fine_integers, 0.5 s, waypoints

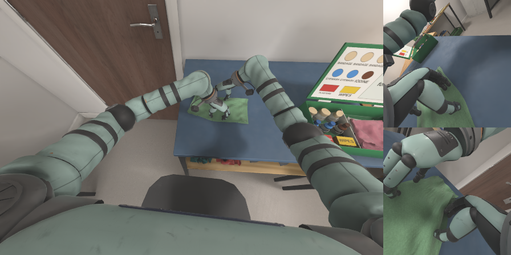R 571 -84 844, 0 0 -100, 8 100 0, 39, tips 13 13 104, 18 66 105, 4 66 105. L 461 -73 842, 0 0 -100, 8 100 0, 39, tips 12 -13 105, 18 -65 105, 3 -65 106. Base. Head 6 54. Camera 134 7 1341, 46 6 -88, 10 -99 -1
57134,-8396,84358,-1251,-31375,-8,3948,1267,1346,10421,1777,6557,10488,375,6552,10518,46104,-7297,84183,1333,31368,47,3948,1247,-1314,10478,1779,-6529,10522,342,-6515,10563,0,0,0,1010,9494

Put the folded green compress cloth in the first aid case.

57152,-8373,83533,-1372,-31369,-1,3981,1224,1303,10421,1773,6578,10490,375,6563,10516,46084,-7210,83435,1297,31359,59,3964,1261,-1286,10478,1776,-6548,10523,348,-6449,10557,2,-1,1,1011,9492
